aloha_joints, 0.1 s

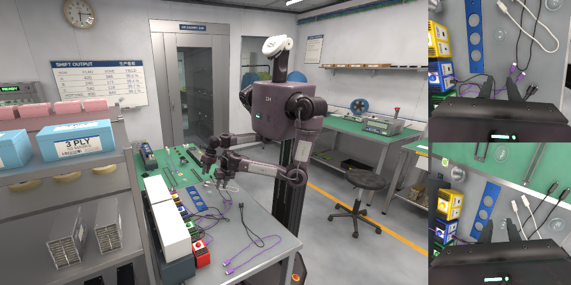R joints -29 -4 6 123 1 -77 55, 363 -256 134, 28 -2 -96, -86 -45 -24, 30. L joints 5 4 -42 98 -56 -80 2, 344 -74 126, 15 -19 -97, -98 10 -18, 30. Torso joints 922. Base. Camera 790 822 790, -39 -85 -36, -91 42 -2
[0.080, 0.067, -0.728, 1.710, -0.976, -1.401, 0.034, 0.27, -0.498, -0.071, 0.097, 2.142, 0.024, -1.350, 0.964, 0.27, 0.922, 0.000, 0.000, 0.000]

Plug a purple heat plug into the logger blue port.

[0.060, -0.002, -0.663, 1.589, -1.069, -1.359, -0.054, 0.27, -0.498, -0.069, 0.095, 2.143, 0.026, -1.351, 0.966, 0.27, 0.922, 0.000, 0.000, 0.000]
